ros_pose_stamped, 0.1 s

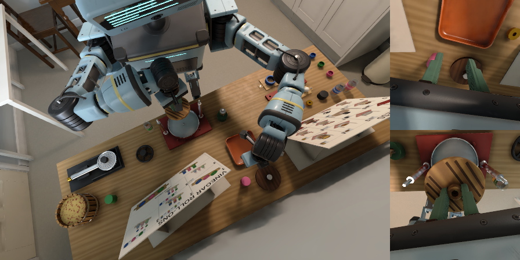R 340 1 211, 0 0 -100, 44 -90 0, 23. L 605 258 117, 0 0 -100, -20 98 0, 43. Base. Camera 706 65 851, -36 -1 -93, 19 98 -9
right_pose: {position: {x: 0.3404, y: 0.0006, z: 0.2112}, orientation: {x: 0.974, y: 0.228, z: -0.002, w: 0.001}}
right_gripper: {position: 0.0232}
left_pose: {position: {x: 0.6054, y: 0.2579, z: 0.1169}, orientation: {x: -0.102, y: 0.995, z: -0.002, w: 0.000}}
left_gripper: {position: 0.0429}
base: {forward: 0.0000, left: 0.0000, turn_left: 0.000}

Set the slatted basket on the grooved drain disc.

right_pose: {position: {x: 0.3406, y: 0.0028, z: 0.1492}, orientation: {x: 0.973, y: 0.229, z: -0.001, w: -0.001}}
right_gripper: {position: 0.0000}
left_pose: {position: {x: 0.6473, y: 0.2975, z: 0.1169}, orientation: {x: -0.098, y: 0.995, z: 0.001, w: 0.003}}
base: {forward: 0.0000, left: -0.0002, turn_left: 0.000}
